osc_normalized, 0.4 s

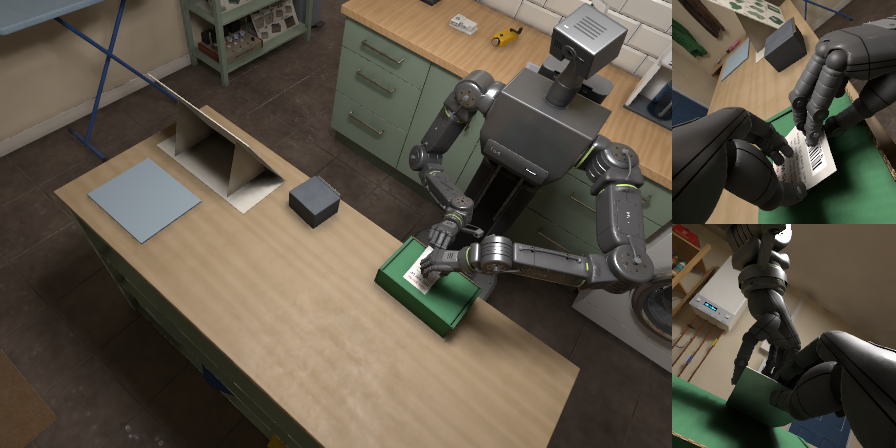R 482 -13 960, 87 16 -47, 49 -11 87, 0, tips 12 35 104, 19 43 105, 6 44 104, -9 36 47, -18 35 43. L 522 8 958, 0 1 -100, -27 96 1, 26, tips 13 -20 105, 18 -59 106, 4 -59 105, -10 -59 102, -23 -61 92. Base. Camera 1200 66 1918, -51 -30 -81, -63 77 12

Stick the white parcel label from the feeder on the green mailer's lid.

[-0.034, 0.006, -0.104, 0.004, 0.085, 0.000, 1.00, 0.000, 0.000, 0.000, 0.000, 0.000, 0.000, 0.000, 0.000, 0.000, 0.000, 0.000, 0.000, 0.000, 0.000, 0.000, -0.008, -0.047, -0.153, 0.000, 0.000, 0.000, 0.36, 0.000, 0.000, 0.000, 0.000, 0.000, 0.000, 0.000, 0.000, 0.000, 0.000, 0.000, 0.000, 0.000, 0.000, 0.000, 0.000, 0.000, 0.000]
